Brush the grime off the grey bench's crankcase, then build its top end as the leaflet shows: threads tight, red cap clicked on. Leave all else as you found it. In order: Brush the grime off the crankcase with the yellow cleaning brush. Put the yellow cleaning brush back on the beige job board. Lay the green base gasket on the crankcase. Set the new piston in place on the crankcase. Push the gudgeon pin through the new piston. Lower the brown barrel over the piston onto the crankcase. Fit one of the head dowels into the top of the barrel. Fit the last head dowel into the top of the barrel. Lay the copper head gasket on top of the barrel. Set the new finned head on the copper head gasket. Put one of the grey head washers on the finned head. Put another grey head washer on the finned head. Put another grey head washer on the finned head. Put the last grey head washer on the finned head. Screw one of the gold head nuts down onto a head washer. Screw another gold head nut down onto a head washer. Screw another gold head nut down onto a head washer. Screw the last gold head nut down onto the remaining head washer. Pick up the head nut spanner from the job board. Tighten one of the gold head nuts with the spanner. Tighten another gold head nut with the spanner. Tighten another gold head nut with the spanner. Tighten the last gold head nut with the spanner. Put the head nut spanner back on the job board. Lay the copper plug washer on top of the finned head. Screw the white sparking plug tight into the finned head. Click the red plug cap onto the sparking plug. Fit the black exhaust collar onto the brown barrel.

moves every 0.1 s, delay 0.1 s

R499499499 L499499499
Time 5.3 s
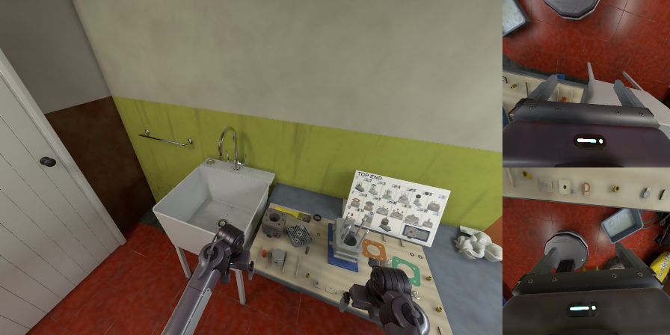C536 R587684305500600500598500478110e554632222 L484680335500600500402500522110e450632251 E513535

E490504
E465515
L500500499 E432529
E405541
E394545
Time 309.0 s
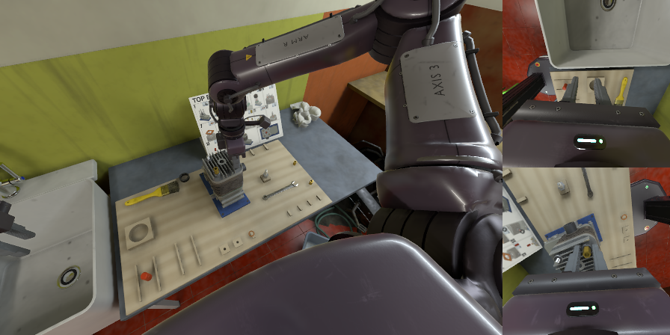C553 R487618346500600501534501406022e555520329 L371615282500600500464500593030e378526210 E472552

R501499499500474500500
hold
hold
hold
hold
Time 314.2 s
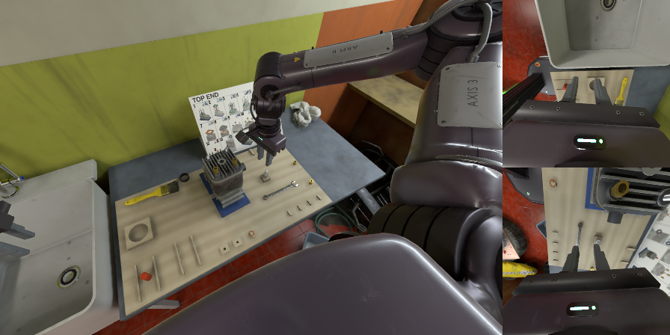C553 R515626353500600499420501561027e580530326 L370614282500600500464500593030e378525210 E472552

R536529508501452500500e522526495
R536529508501452500500e523529493
R536529508500452500500e520524492
R536529508500452500500e518521491
R536528508501452500500e517521490
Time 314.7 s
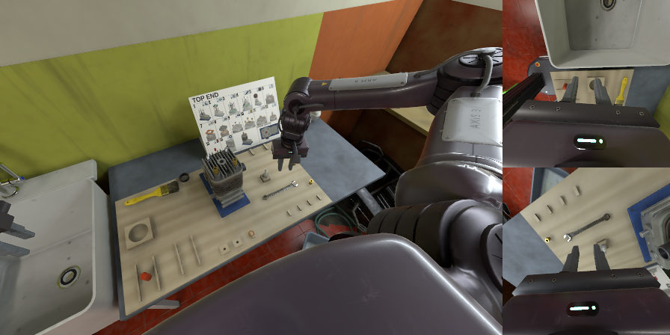C553 R535643358500600499404500474027e592544321 L370614282500600500464500593030e378525210 E472552

R536528508501452500500e514519491
R536529507500452500500e510515493
R535529507500452500500e507510495
R534528508501454500500e505511495 Le500501503
R532525508501457500500e503510497
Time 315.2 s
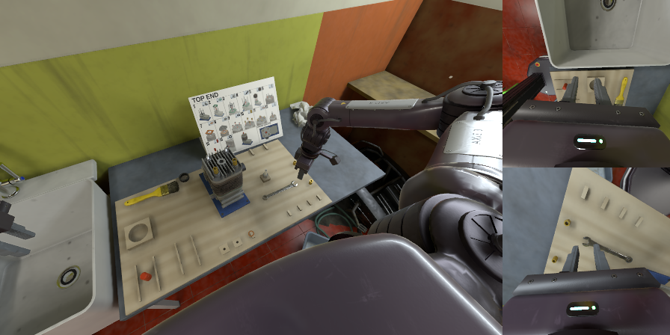C553 R552658362500600500454500411027e598551317 L370614282500600500464500593030e378526210 E472552

R528522505500463500500
R519515503500473500500
R510508502500484500500
R504502500500493500500
hold
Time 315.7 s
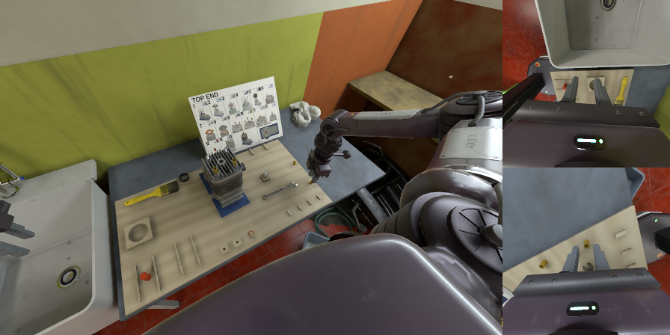C553 R565668365500600500512500401027e599554316 L370614282500600500464500593030e377526210 E472552

hold
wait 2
R499499499
R498499499
hold
hold
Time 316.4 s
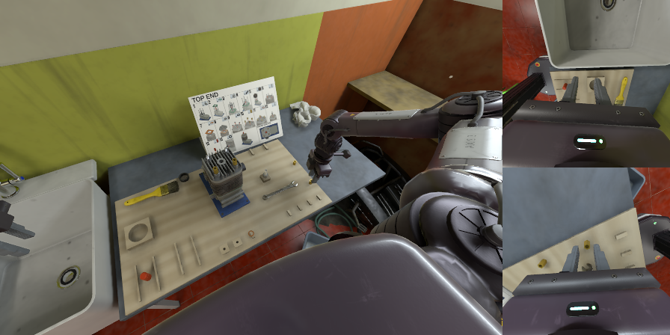C553 R565668365500600500513500401027e599554316 L370614282500600500464500593030e378526210 E472552

R500502498500504500500
R500505497501507501500
R500510497501506501500
R500513498500504500500
R500512499
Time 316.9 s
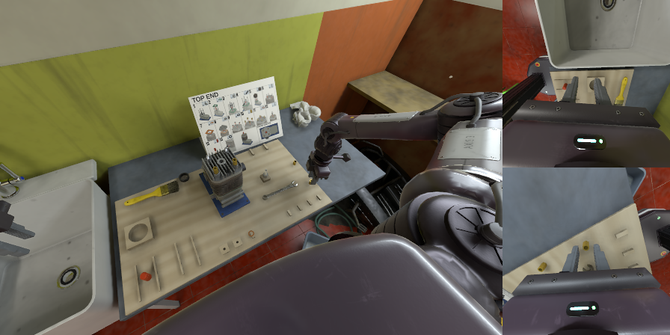C553 R565672365499600501505501400027e598556317 L370614282500600500464500593030e378526210 E472552

R500509499
R500505499
hold
R500499499
hold
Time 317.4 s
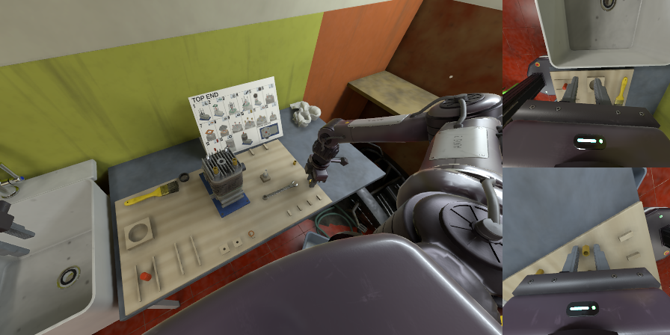C553 R565676365500600500504500400027e597556318 L370614282500600500464500593030e378526210 E472552

R500499499500500500473
hold
hold
hold
hold
hold
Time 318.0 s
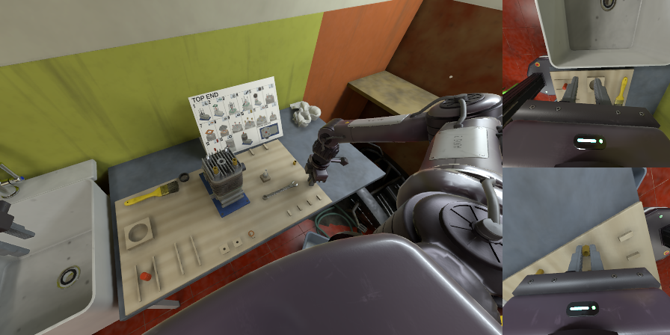C553 R565676365500600500504500400012e597556318 L370614282500600500464500593030e378526210 E472552

hold
hold
R500493499
R499485499500499500500
R493475498500497500500
R484467497500494500500
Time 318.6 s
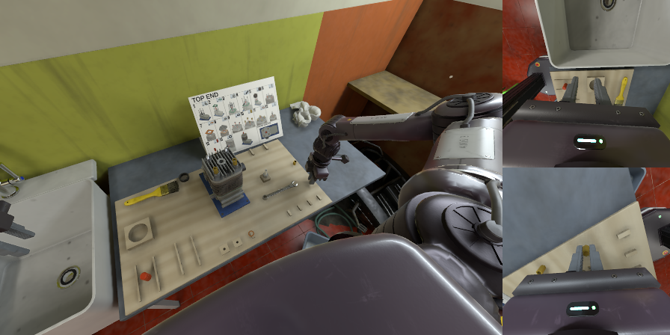C553 R564670364500600500506500400012e599555316 L370614282500600500464500593030e378526210 E472552

R471462498500489500500
R462460497500485500500
R457459497500483499500
R456459497500482499500e483486515
R457460497500483500500e479484516
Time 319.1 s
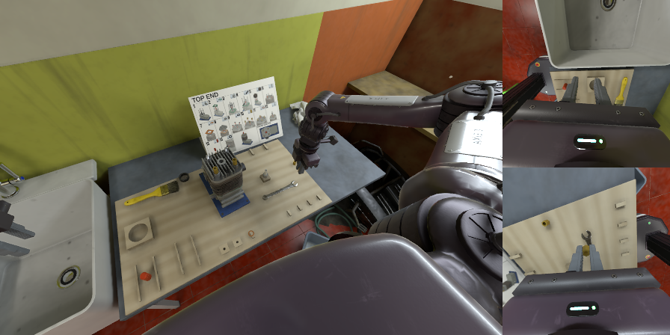C553 R543648364500600501534501406012e595549319 L370614282500600500464500593030e378526210 E472552

R457460496499483500500
R457460496499482500500
R457459497500483500500e469474516
R457460497500483500500e467465513
R457460496500483500500e463464510
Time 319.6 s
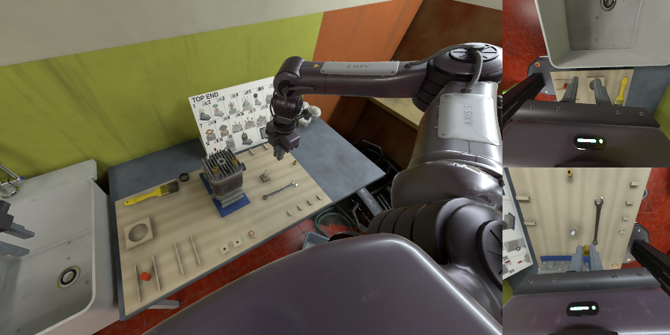C553 R519626362500600500563501422012e581536327 L370614282500600500464500593030e378526210 E472552

R456461496500483500500e461466507
R454464497500482500500e457466504
R451471497500482500500e452473504
R448480496500483500500e450484504
R451489496500484501500e452489502
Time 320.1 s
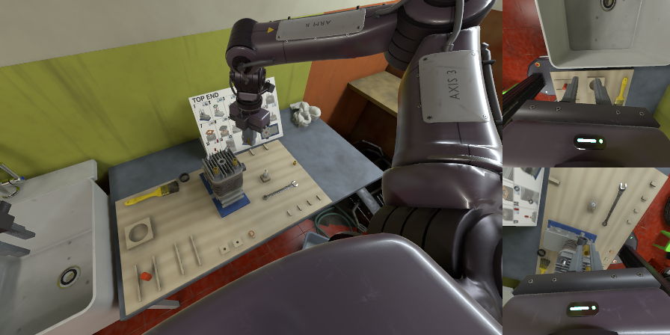C553 R492609361500600500585500448012e558521329 L370615282500600500464500593030e378526210 E472552

R459496497500487501500e457490498
R472498498500491501500e468493497
R484499498500495501500
R494499499500498501500
hold
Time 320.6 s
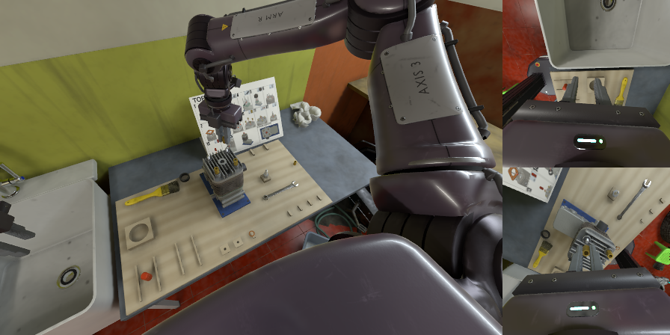C553 R478607360500600500592500461012e544517328 L371615281500600500464500593030e378526210 E472552

hold
hold
hold
hold
R503500499
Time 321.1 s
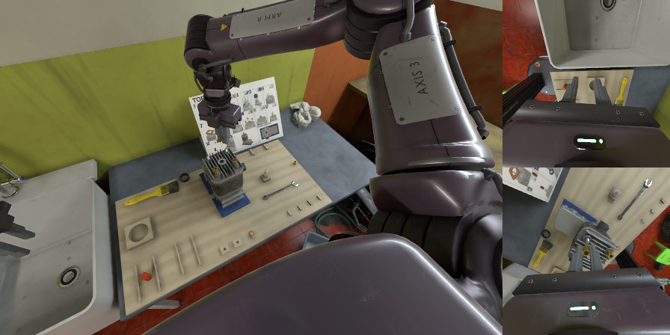C553 R478607360499600500592501461012e544517328 L371615281500600500464500593030e378526210 E472552

R504500500
hold
hold
hold
R501505498
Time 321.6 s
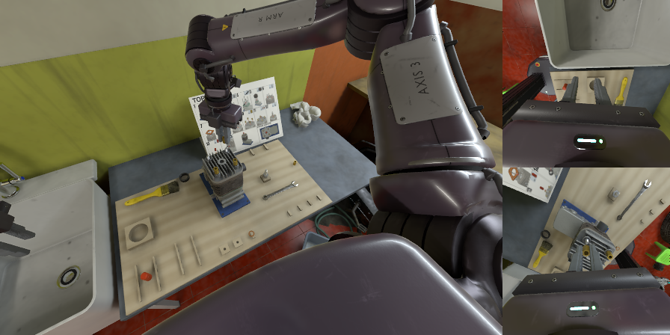C553 R478608360499600500592501461012e545517328 L371615281500600500464500593030e378526210 E472552

R502511498
R503513498
R502512499500501500500
R501507499
R501502499
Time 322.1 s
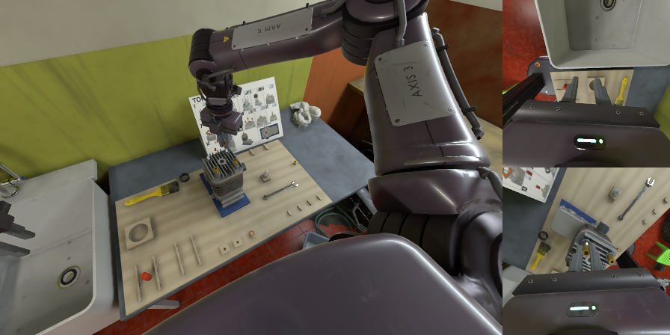C553 R478613359500600500592500461012e544520329 L371615281500600500464500593030e378526210 E472552

hold
hold
hold
R502501500
R502503500
R502504499
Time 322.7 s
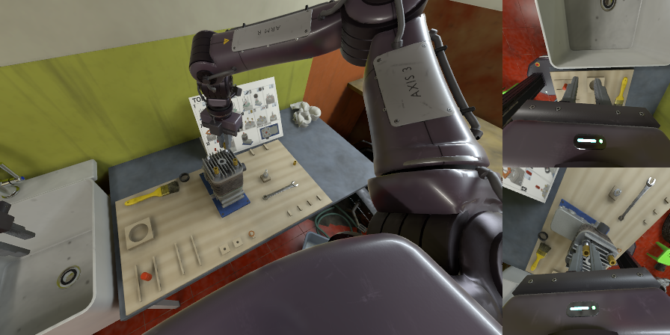C553 R478614360500600500592500461012e544520329 L371615281500600500464500593030e378526210 E472552

R502504499
R502504499
R502504499
R501504500
R502504499
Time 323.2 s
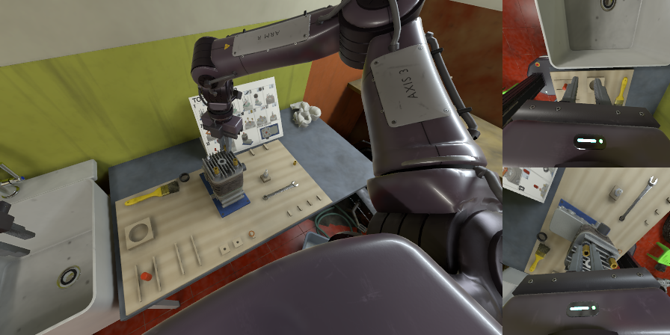C553 R479617360500600500592500460012e544522330 L371615281500600500464500593030e378526210 E472552

R502499499
hold
hold
hold
hold
hold
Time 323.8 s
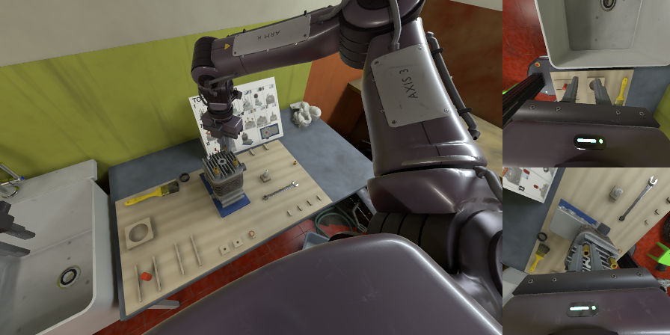C553 R479617359500600500592500460012e544522330 L371615281500600500464500593030e378526210 E472552

R502500499500523500500
R502500500500546500500
R502501500500554500500
R502501500500554500500
R502501500500554500500e497506502
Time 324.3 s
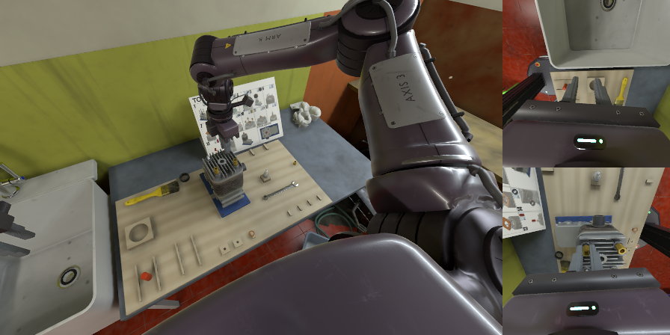C553 R479617360500600500539500408012e546527332 L371615282500600500464500593030e378526210 E472552

R502501500500555500500e496503501
R502501500500555500500e496501500
R502500499500555500500e496501500
R502500499500555500500e496501500
R502500499500554500500e496502501
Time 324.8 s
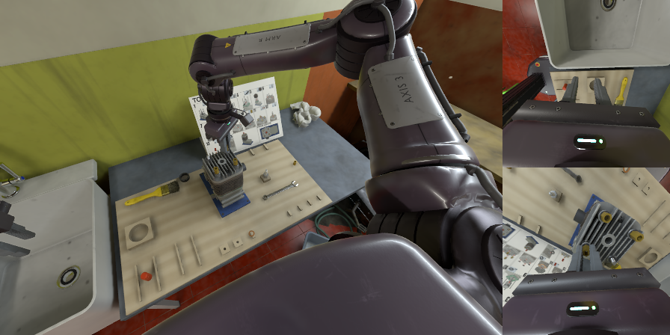C553 R479617360500600500439500421012e545527332 L371615282500600500464500593030e378526210 E472552

R502500499500554500500e496500500
R502501499500555500500e496501500
R502501499500555500500e496501500
R502501499500554500500e497503501
R502501499500554500500e497501500
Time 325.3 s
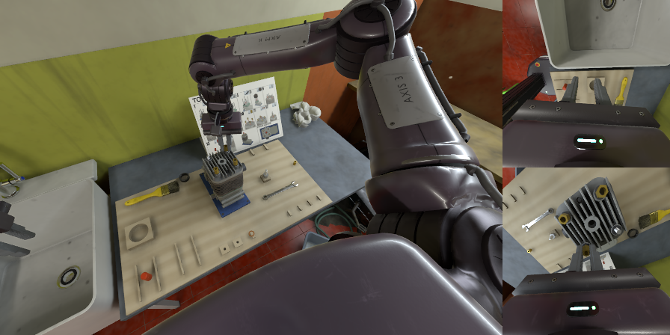C553 R479617360500600500401500513012e545527332 L371615282500600500464500593030e378526210 E472552

R502501499500554500500e497501500
R502501499500555500500e497501500
R502501499500555500500e498503501
R502501499500554500500e497503501
R502500499500555500500e498503501
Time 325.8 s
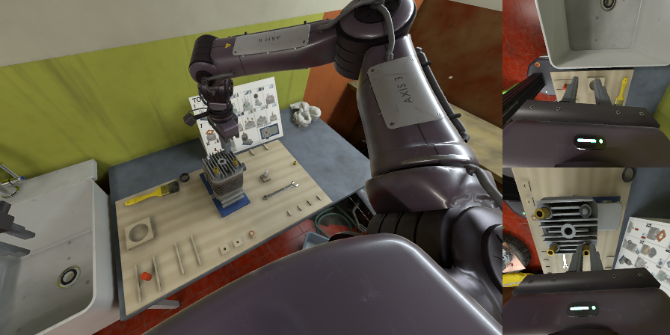C553 R479617360500600500462500592012e545527332 L371615282500600500464500593030e378526210 E472552

R502500499500555500500e497500500
R502500499500554500500e497500500
R502500499500554500500e496501500
R502501499500555500500e497502500
R502501499500555500500e497504501
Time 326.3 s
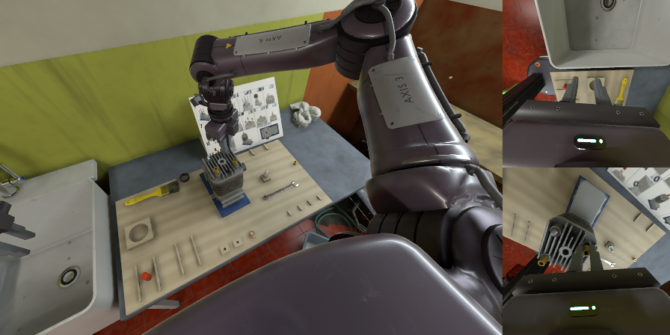C553 R479617360500600500561500579012e546527332 L371615281500600500464500593030e378526210 E472552

R502501499500555500500e497502501
R502501499500555500500
R502501499500550500500
R502500499500531500500
R502500499500511500500
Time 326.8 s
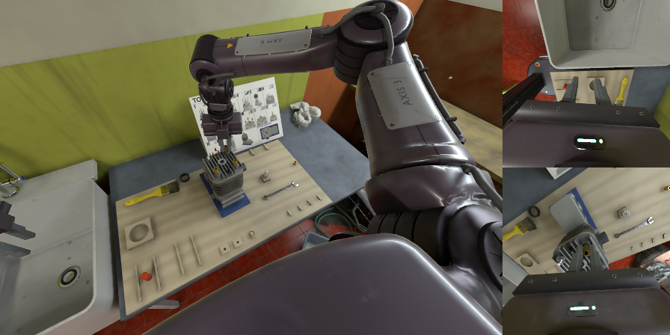C553 R479617359500600500600500502012e546530333 L371615281500600500464500593030e378526210 E472552

hold
hold
R502500499500500500510
hold
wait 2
R501500500500487500500e494495498
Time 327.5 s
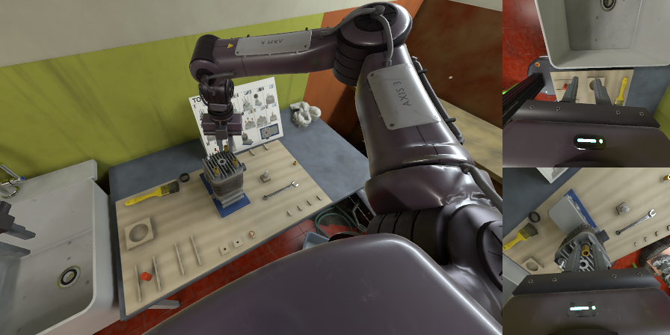C553 R479617359500600500600500500022e546530333 L371615281500600500464500593030e378526210 E472552

R501500500500464500500
R501499500501448500500
R501500499501444500500e493489496
R501500499500443500500
R502499500500443500500
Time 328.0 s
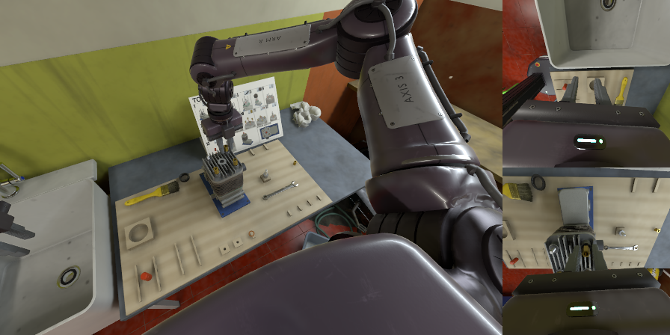C553 R479617360500600500570500572022e545524331 L371614281500600500464500593030e378526210 E472552

R501499499500443500500
R501499499500443500500
R502499499500444500500e496498499
R502499500500443500500
R502500500500443500500e497503501
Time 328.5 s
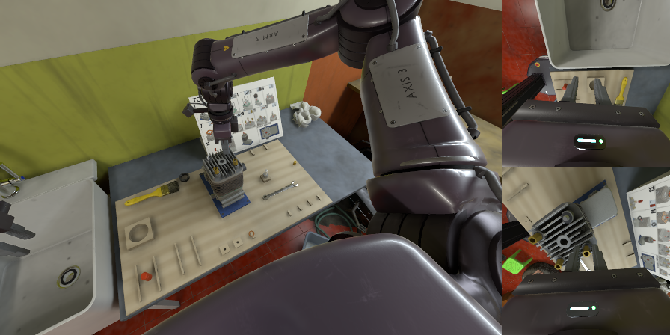C553 R479617360500600500479500598022e544521330 L371615282500600500464500593030e378526210 E472552

R501499499500443500500
R502500499500444500500e497503501
R501499499500444501500e498503501
R502500499500443500500e497502501
R502499500500443500500e496502501
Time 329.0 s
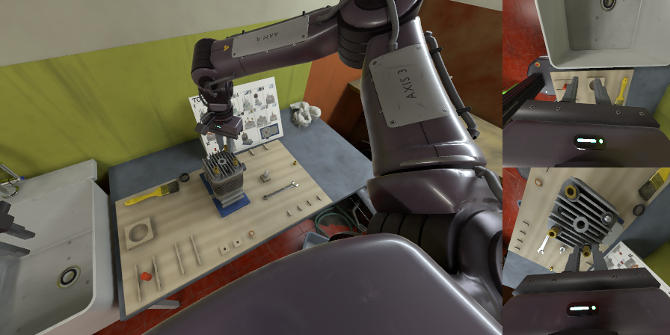C553 R479617360500600500401500516022e544521330 L371614281500600500464500593030e378526210 E472552

R501500500500443500500
R501500499500443500500e497501500
R501499499500443500500e499505502
R502499499500444501500
R502499499500443501500e497501500
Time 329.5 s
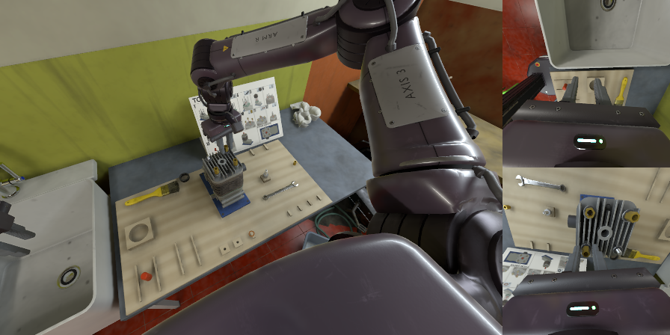C553 R479617360500600500440500420022e543521330 L371615281500600500464500593030e378526210 E472552

R502499499500443500500e496501500
R502500500500444500500e496503501
R501499500500443500500e496502501
R502500499500456500478e497504502
R502500499500480500500
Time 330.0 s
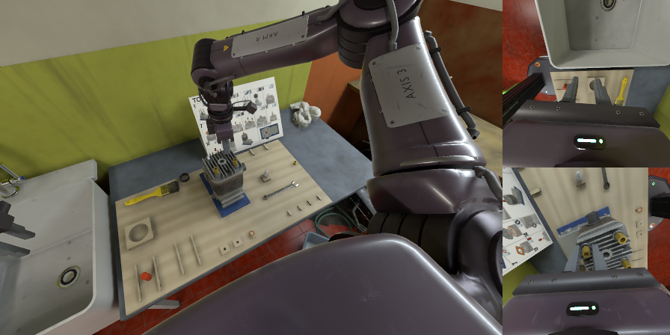C553 R479617360500600500542500409022e543522330 L371615282500600500464500593030e378526210 E472552

R501500499500495500500
hold
R501499499
hold
R501499499500513500500
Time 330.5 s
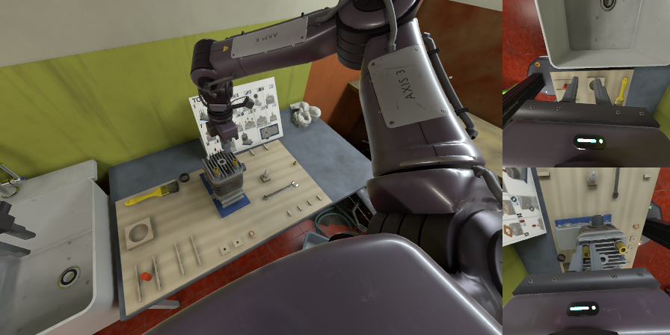C553 R479618360500600500551500414012e543522330 L371615281500600500464500593030e378526210 E472552

R501499499500536500500
R501499499500551500500
R501499499500555500500
R501499499500556500500e500510503
R501499499500556500500e498504501
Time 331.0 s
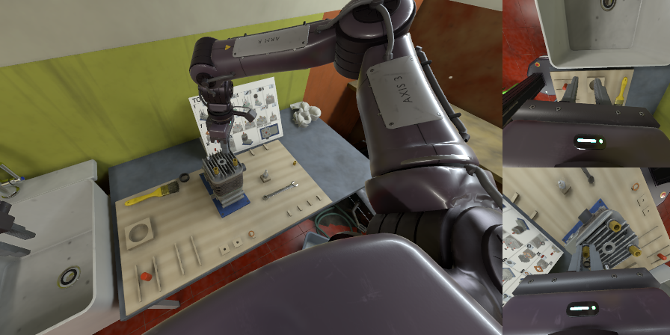C553 R479617359500600500464500407012e545527332 L371615281500600500464500593030e378526210 E472552

R501499500500556500500e497503501
R501499500500556500500e497500500
R501499500500556500500e497501500
R501499500500556500500e496500500
R502499500500556500500e497501500
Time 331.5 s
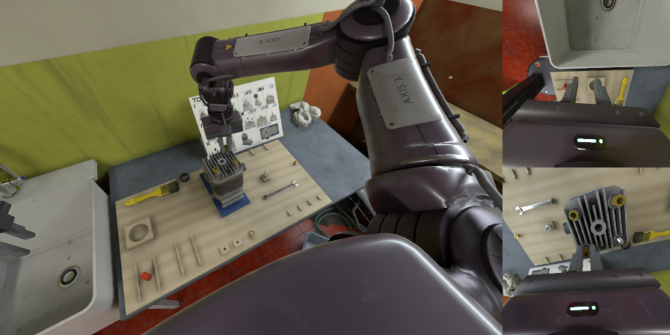C553 R479618360500600500401500487012e545527332 L371615282500600500464500593030e378526210 E472552

R502499500500555500500e496500500
R502499500500556500500e497502501
R502499500500556500500e496500500
R502499500500556500500
R502499500500555500500e496501500
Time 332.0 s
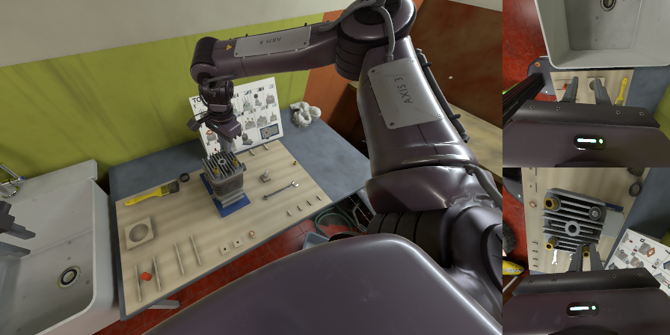C553 R478618360500600500441500581012e546528333 L371615281500600500464500593030e378526210 E472552

R503499500500555500500e496500500
R503499500500556500500e495499500
R503499500500556500500e496500500
R503499499500556500500e495500500
R503499499500556500500e495499499
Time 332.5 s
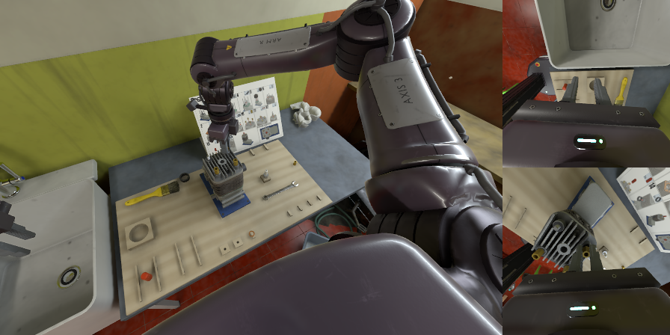C553 R479618360500600500532500595012e546528332 L371615281500600500464500593030e378526210 E472552

R503499499500556500500e495500500
R503499499500556500500
R503499499500555500500e498510503
R502499499500543500500
R502499498500520500500
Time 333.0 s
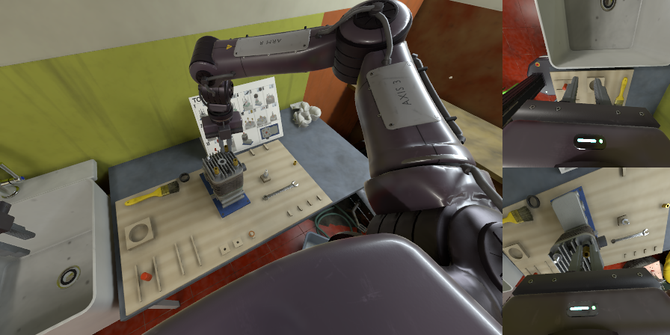C553 R479617360500600500599500513012e546530333 L371615281500600500464500593030e378526209 E472552

hold
R502499498500500500500
hold
R502499498500500500510
hold
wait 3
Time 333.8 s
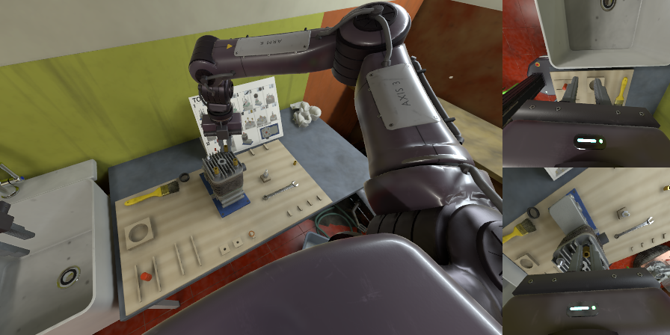C553 R479618360500600500600500509016e546530333 L371614281500600500464500593030e378526209 E472552

hold
R501500500500487500500
R501500500500464500500e494493498
R501499499500448500500
R501499499500443500500
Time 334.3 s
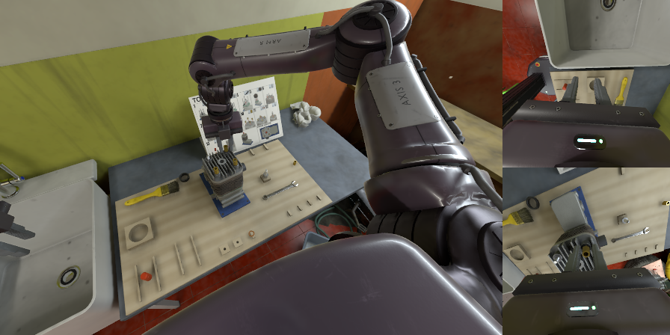C553 R479618360500600500590499544022e545528332 L371615281500600500464500593030e378526210 E472552

R502500499500443500500e494490496
R502499500500444500500
R501499500500444500500e492488495
R501499499500443500500e494493497
R502499499500443500500
